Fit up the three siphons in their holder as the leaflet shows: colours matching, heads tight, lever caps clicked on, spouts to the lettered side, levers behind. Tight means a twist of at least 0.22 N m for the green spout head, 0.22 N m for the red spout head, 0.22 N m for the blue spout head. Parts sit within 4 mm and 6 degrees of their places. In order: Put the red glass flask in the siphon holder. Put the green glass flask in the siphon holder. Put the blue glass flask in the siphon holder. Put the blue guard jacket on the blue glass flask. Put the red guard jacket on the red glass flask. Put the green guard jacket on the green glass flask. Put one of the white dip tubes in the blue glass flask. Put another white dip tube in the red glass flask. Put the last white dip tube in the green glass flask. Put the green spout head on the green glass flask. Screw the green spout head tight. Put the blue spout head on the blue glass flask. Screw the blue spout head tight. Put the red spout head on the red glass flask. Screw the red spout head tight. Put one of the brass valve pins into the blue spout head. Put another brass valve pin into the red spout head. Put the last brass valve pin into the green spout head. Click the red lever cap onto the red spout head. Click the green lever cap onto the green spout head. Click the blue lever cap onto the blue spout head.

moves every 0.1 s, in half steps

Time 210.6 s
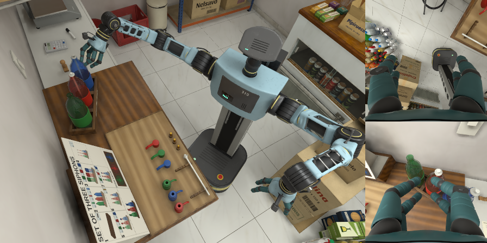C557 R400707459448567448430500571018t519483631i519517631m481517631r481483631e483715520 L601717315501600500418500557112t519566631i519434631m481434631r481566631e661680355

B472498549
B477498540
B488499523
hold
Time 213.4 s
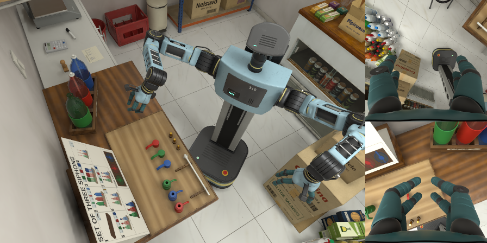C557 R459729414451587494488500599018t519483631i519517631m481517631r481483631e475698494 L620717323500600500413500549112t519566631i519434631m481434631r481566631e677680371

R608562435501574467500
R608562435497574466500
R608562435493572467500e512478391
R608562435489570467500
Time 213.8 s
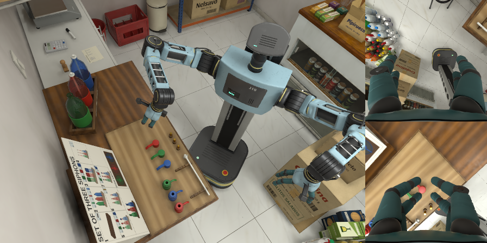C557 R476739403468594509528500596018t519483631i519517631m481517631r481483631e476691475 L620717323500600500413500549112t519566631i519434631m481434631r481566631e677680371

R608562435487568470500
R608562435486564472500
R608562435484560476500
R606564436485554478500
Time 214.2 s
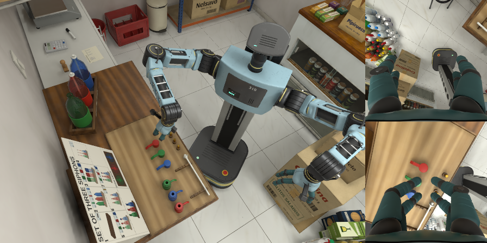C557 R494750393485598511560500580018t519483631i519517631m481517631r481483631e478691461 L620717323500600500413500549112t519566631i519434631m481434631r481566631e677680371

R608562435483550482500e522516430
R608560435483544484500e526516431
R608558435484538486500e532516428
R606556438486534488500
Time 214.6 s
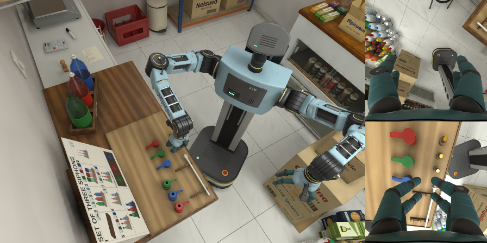C557 R511760382494600507578500563018t519483631i519517631m481517631r481483631e482694449 L620717323500600500413500549112t519566631i519434631m481434631r481566631e677680371

R598550441486528490500
R585542449489522492500
R569532459491516493500
R550522470493512495500
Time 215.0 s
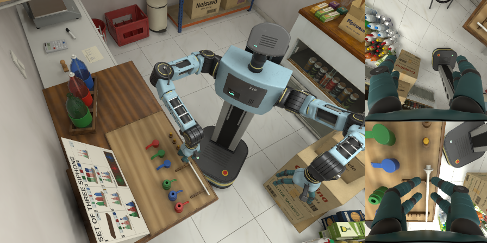C557 R525767374499600503585500553018t519483631i519517631m481517631r481483631e488697439 L620717323500600500413500549112t519566631i519434631m481434631r481566631e677680371

R530512481
R513504492495504497500
R504500499
hold
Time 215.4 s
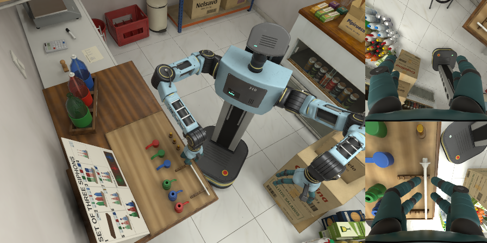C557 R528768372500600501586500551018t519483631i519517631m481517631r481483631e490698436 L620717323500600500413500549112t519566631i519434631m481434631r481566631e677680371

hold
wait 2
R498500502
R495500505
hold
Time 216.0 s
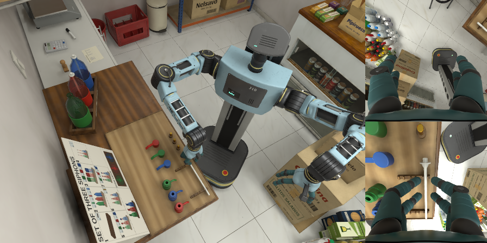C557 R527768372500600500586500551018t519483631i519517631m481517631r481483631e490698437 L620717323500600500413500549112t519566631i519434631m481434631r481566631e677680371

hold
hold
hold
R500516502
R500534502
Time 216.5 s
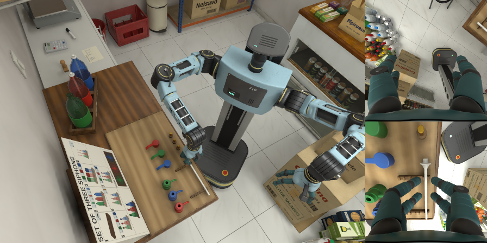C557 R527769372500600500586500551018t519483631i519517631m481517631r481483631e489698437 L620717323500600500413500549112t519566631i519434631m481434631r481566631e677680371

R498554502
R498562502
R500558502
R500546502t500505500i500495500m500495500r500505500
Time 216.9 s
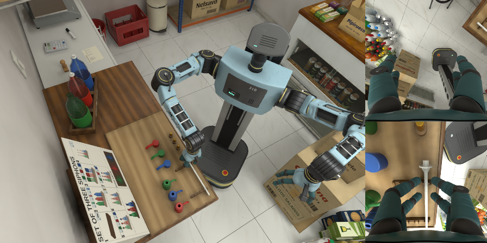C557 R527778372500600501586499551018t519483631i519517631m481517631r481483631e490702435 L620717323500600500413500549112t519566631i519434631m481434631r481566631e677680371

R500530502
R499516504t500505500i500495500m500495500r500505500
Rt500505500i500494500m500495500r500505500
Rt500505500i500495500m500495500r500505500
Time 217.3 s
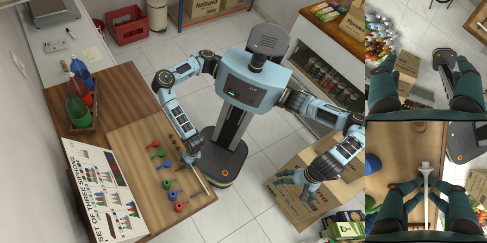C557 R527782372500600501586500551008t519488631i519512631m481512631r481488631e490704435 L620717323500600500413500549112t519566631i519434631m481434631r481566631e677680371

R500500502t500501500i500494500m500495500r500505500
Rt500503498i500495498m500496498r500504498
Rt500507496i500490495m500491495r500509495
Rt500511495i500486492m500486492r500515492
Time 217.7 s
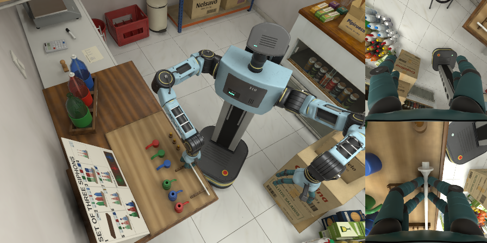C557 R527782372500600500586500551004t519490631i519510632m481510631r481490631e490704435 L620717323500600500413500549112t519566631i519434631m481434631r481566631e677680371

Ri500485493m500486493
hold
hold
R499478504
R495458505
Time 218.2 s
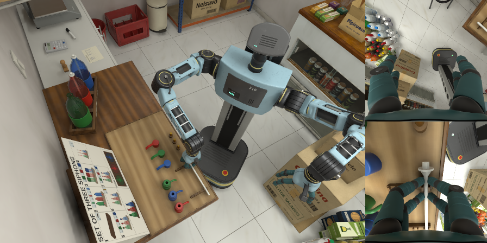C557 R527781372500600500586500551003t519491631i519509631m481509631r481490631e490704435 L620717323500600500413500549112t519566631i519434631m481434631r481566631e677680371

R470442513503494504500
R441438523507490505500
R416430533513484508500
R401422539516480510500e478462542
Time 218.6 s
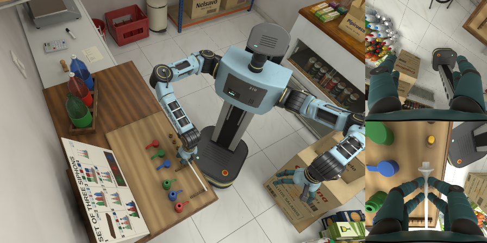C557 R520772374498600503584500554003t519491631i519510631m481509631r481491631e487700440 L620717323500600500413500549112t519566631i519434631m481434631r481566631e677680371

R397416542518478513500
R395412542519474515500
R397410542521472517500
R395408542523468521500
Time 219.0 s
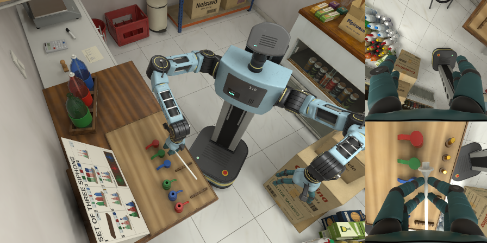C557 R503758381489599512575500566003t519491631i519510631m481509631r481491631e484693447 L620717323500600500413500549112t519566631i519434631m481434631r481566631e677680371

R397408540524466525500
R397408540525462529500
R399408542525458533500
R399408542526454537500
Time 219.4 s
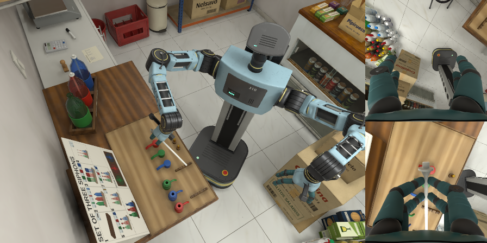C557 R486743387473594520560501580003t519491631i519510631m481509631r481491631e483688451 L620717323500600500413500549112t519566631i519434631m481434631r481566631e677680371

R399408544524452541500
R399408544523448545500e500460542
R397408544521446547500
R397410544518444550500
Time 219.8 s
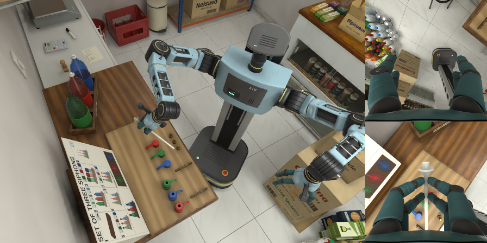C557 R469728394447582519535501594003t519491631i519510631m481509631r481491631e483682459 L620717323500600501413500549112t519566631i519434631m481434631r481566631e677680371

R398412546514444553500
R398412546510444555500
R396414548506444556500
R396414548502444554500
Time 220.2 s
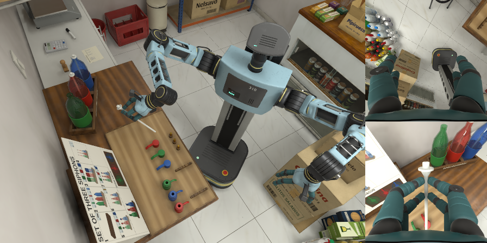C557 R451714400422562503504501600003t519491631i519510631m481509631r481491631e480681474 L620717323500600501413500549112t519566631i519434631m481434631r481566631e677680371

R396416548498446551500
R394416546493448550500e479594627
R392418547491450546500t500509496i500485492e487610617
R388420549488454544500
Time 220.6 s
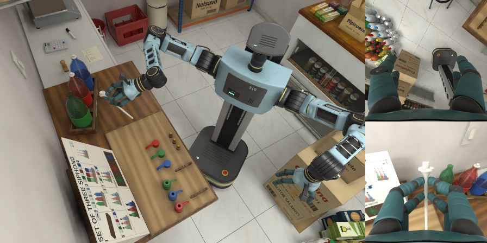C557 R434700406412540476474501597003t519491631i519510631m481509631r481491631e476693495 L620717323500600501413500549112t519566631i519434631m481434631r481566631e677680371

R387420554486460541500
R385422554485464537500
R385424554485466533500
R382428552486468530500
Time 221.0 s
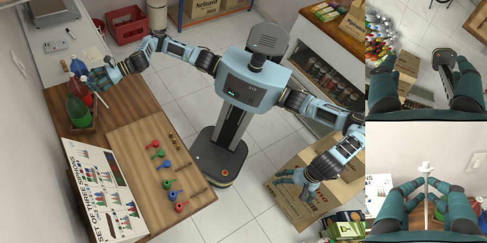C557 R415687414413521455454501589003t519491631i519509631m481509631r481491631e478707507 L620717323500600500413500549112t519566631i519434631m481434631r481566631e677680371

R380436552486472526500
R380442552487476522500
R386452550487480520500
R400462545488484516500
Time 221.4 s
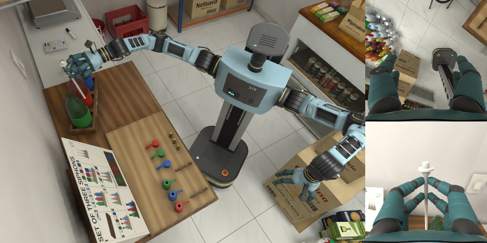C557 R396678421420508441441500581003t519491631i519509631m481509631r481491631e479709509 L620717323500600500413500549112t519566631i519434631m481434631r481566631e677680371

R421474538490488514500
R440482529491492509500
R465488520495496507500
hold
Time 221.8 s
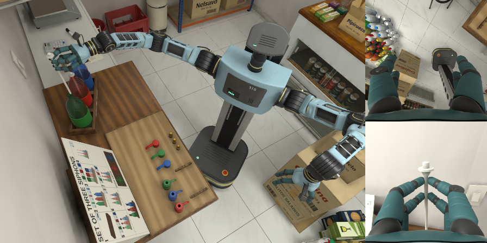C557 R385675425423501436436500577003t519491631i519509631m481509631r481491631e478707507 L620717323500600500413500549112t519566631i519434631m481434631r481566631e677680371

hold
hold
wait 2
R502498502
R502502500
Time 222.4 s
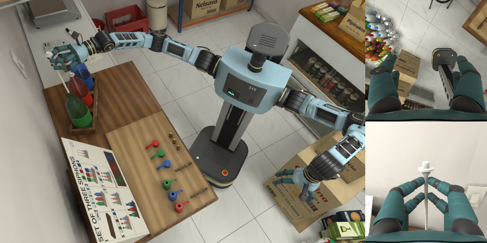C557 R384674426423500436436500577003t519491631i519509631m481509631r481491631e478707507 L620717323500600500413500549112t519566631i519434631m481434631r481566631e677680371

R504510499
R504518497
R504522499
R504524499
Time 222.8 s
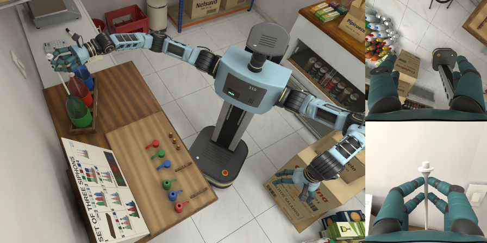C557 R384677425423500436436500577003t519491631i519509631m481509631r481491631e478708508 L620717323500600500413500549112t519566631i519434631m481434631r481566631e677680371

R504524501
R502520502
R502512502
hold
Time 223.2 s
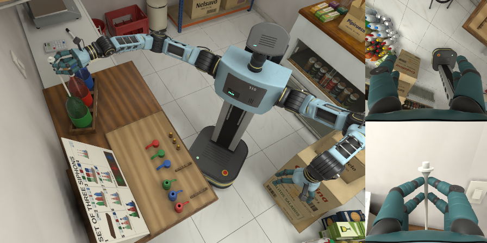C557 R384681425423500436436500577003t519491631i519509631m481509631r481491631e478709509 L620717323500600500413500549112t519566631i519434631m481434631r481566631e677680371

R504500501
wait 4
R504496501
R506496501
hold
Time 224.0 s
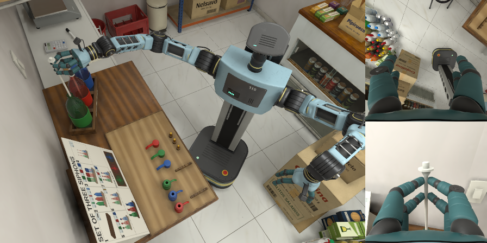C557 R384681425423500436436500577003t519491631i519509631m481509631r481491631e479710509 L620717323500600500413500549112t519566631i519434631m481434631r481566631e677680371

hold
hold
R502520502
R502544502
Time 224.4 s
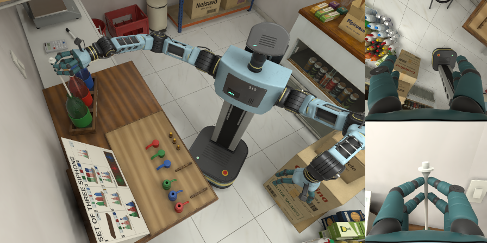C557 R384682425423500436436500577003t519491631i519509631m481509631r481491631e479710509 L620717323500600500413500549112t519566631i519434631m481434631r481566631e677680371

R502574502
R504590501e510532515
R504588501
R504574501500498500500t500506498i500488495m500490496r500511496
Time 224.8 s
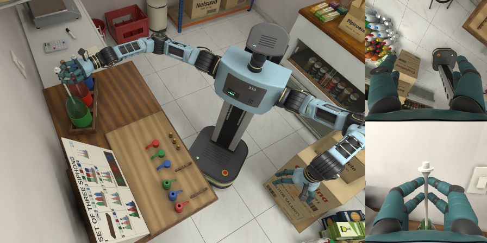C557 R384696426423500436436500577003t519491631i519509631m481509631r481491631e480715512 L620717323500600500413500549112t519566631i519434631m481434631r481566631e677680371

R504548499t500502500i500496499m500496499r500504499
Rt500499500i500501500m500501500r500499500
Rt500497500i500503500m500503500r500497500
Rt500497499i500503499
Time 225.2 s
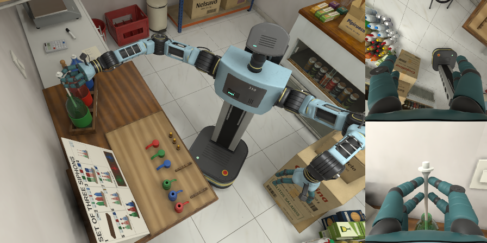C557 R384701425423500436436500577008t519488631i519512631m481512631r481488631e481716513 L620717323500600500413500549112t519566631i519434631m481434631r481566631e677680371

hold
Rt500499500m500502500r500499500
Ri500501500m500501500
R503500504
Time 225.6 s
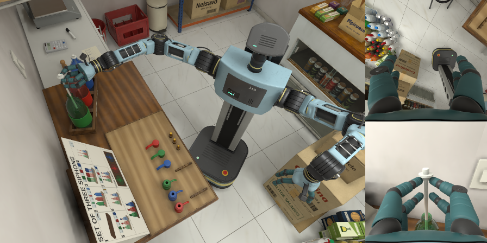C557 R384701425423500436436500577011t519486631i519514630m481513631r481487631e481716513 L620717323500600500413500549112t519566631i519434631m481434631r481566631e677680371

R505512505509500491500
R505524507517500479500
R509534507524500472500
R509540505525500468500
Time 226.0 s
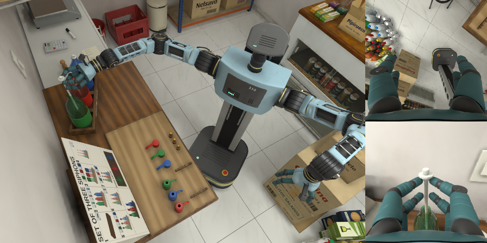C557 R384704426424511437436500577011t519486631i519514630m481513631r481487631e481716513 L620717323500600500413500549112t519566631i519434631m481434631r481566631e677680371

R511542504527500468500
R509542505529500465500
R509542505529500465500
R509542505529500465500
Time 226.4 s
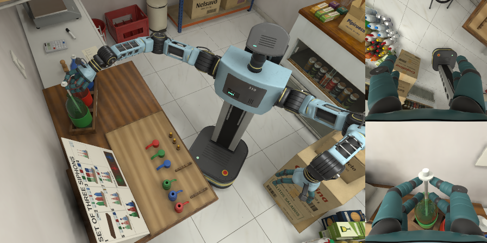C557 R386713427429538441436500577011t519486631i519514630m481513631r481487631e479713511 L620717323500600500413500549112t519566631i519434631m481434631r481566631e677680371

R509540505529500465500
R509540505529500467500
R509540503527500468500
R507536503526500470500
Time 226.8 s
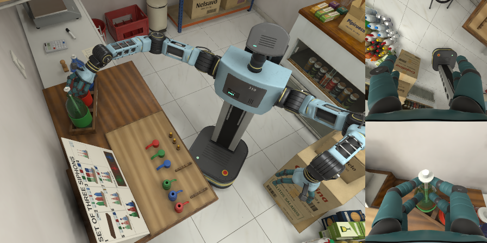C557 R387721428438559448436500577011t519486631i519514630m481513631r481487631e477708506 L620717323500600500413500549112t519566631i519434631m481434631r481566631e677680371

R507524503519500477500e491468467
Rt500494500i500506501m500506500r500494500
R504502501t500489500i500511501m500511500r500488500
R503502504
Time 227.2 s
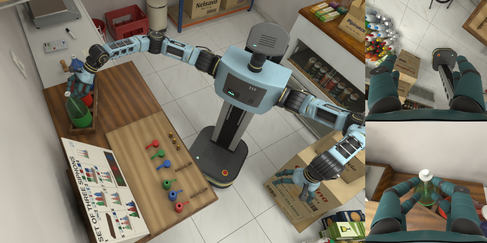C557 R387723428443567452436500577025t519479631i519520631m481520631r481480631e476705502 L620717323500600500413500549112t519566631i519434631m481434631r481566631e677680371

R502502502t500494500m500507500
R502502502
R502502502
R502502502
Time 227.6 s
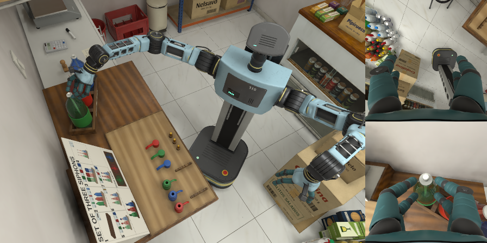C557 R387724428443567453436500577033t519475631i519525632m481525631r481475631e476705502 L620717323500600500413500549112t519566631i519434631m481434631r481566631e677680371

hold
hold
hold
hold
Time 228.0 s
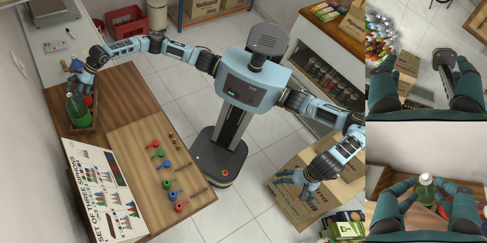C557 R387724428443567453436500577033t519475631i519525632m481525631r481475631e476705502 L620717323500600500413500549112t519566631i519434631m481434631r481566631e677680371

hold
hold
hold
hold
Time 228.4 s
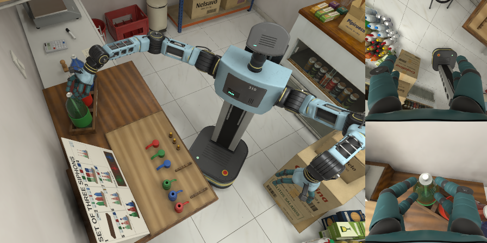C557 R387724428443567453436500577033t519475631i519525632m481525631r481475631e476705502 L620717323500600500413500549112t519566631i519434631m481434631r481566631e677680371

hold
hold
hold
hold
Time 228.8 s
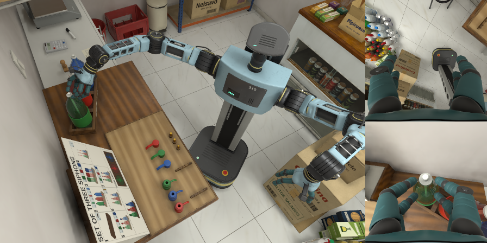C557 R387724428443567453436500577033t519475631i519525632m481525631r481475631e476705502 L620717323500600500413500549112t519566631i519434631m481434631r481566631e677680371

hold
hold
hold
hold
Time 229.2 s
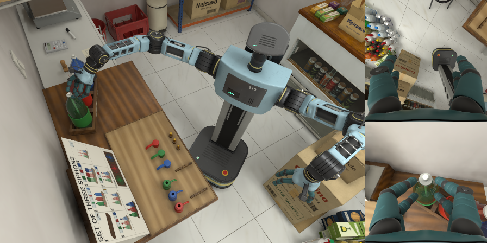C557 R387724428443567453436500577033t519475631i519525632m481525631r481475631e476705502 L620717323500600500413500549112t519566631i519434631m481434631r481566631e677680371

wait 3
R513482508
R527464516
R554450522
R580446522
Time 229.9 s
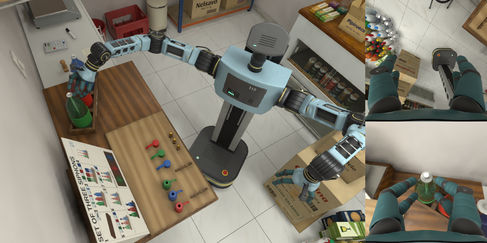C557 R390720430443567452436500577033t519475631i519525632m481525631r481475631e477706505 L620717323500600500413500549112t519566631i519434631m481434631r481566631e677680371

R604448521
R620452516t500501500i500498499m500498500r500502500
R630454515i500499500m500499500r500501500
R632458515
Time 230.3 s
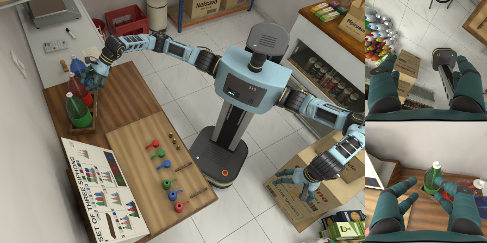C557 R408713432442566452436500577032t519476631i519524631m481524631r481476631e480713512 L620717323500600500413500549112t519566631i519434631m481434631r481566631e677680371

R623462514
R611466512e510524515
R593472510e505518505
R570478508
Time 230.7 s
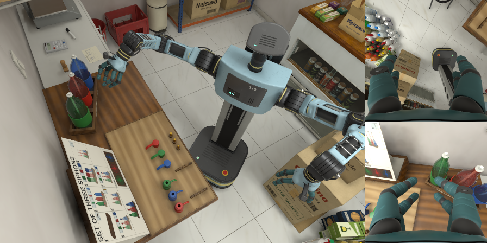C557 R426707434442566452436500577032t519476631i519524631m481524631r481476631e482718516 L620717323500600500413500549112t519566631i519434631m481434631r481566631e677680371

R545488503
R523494503
hold
hold
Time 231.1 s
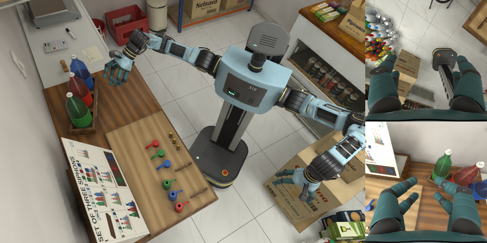C557 R432705435443567453436500577032t519476631i519524631m481524631r481476631e483718516 L620717323500600500413500549112t519566631i519434631m481434631r481566631e677680371

hold
R502498502
R502492502e500492500 L502492502e498494498
R502480502e500480500 L502480502e498482498
R502466502e500466500 L502466502e498466498
